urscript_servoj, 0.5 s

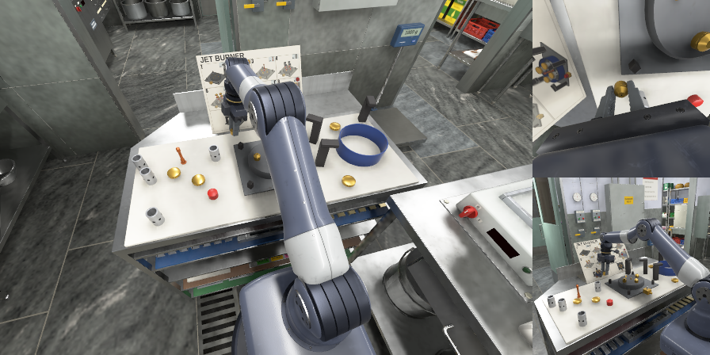R joints -5 61 37 10 83 80, 684 96 95, -3 16 -99, -97 -25 -1, 24. Torso joints 479. Base. Head -14 52. Camera 15 136 647, 60 -15 -79, -24 -97 0
servoj([-0.0929, 1.0561, 0.6450, 0.1690, 1.4546, 1.3935])
rq_move(200)
set_torso([0.479])
set_base([0.000, 0.000, 0.0000])
set_head([-0.2437, 0.9086])

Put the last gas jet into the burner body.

servoj([0.0101, 0.9379, 0.8675, 0.1389, 1.4236, 0.9139])
rq_move(255)
set_base([0.000, 0.000, -0.0001])
